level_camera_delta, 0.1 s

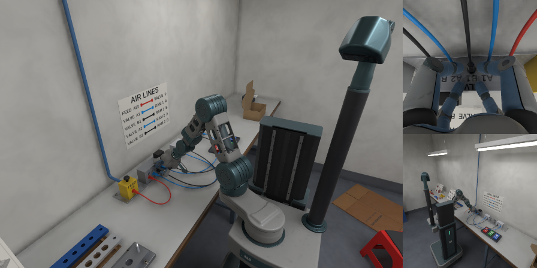R -225 746 1010, -55 75 36, -83 -47 -30, 38, tips 0 -29 157, 31 0 157, 0 28 157, -28 0 157. Base. Camera 822, 0 47 88, 100 1 0

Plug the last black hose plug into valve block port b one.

R512477493500500500497t500502500i495500501m500499500r502500500 B500500500
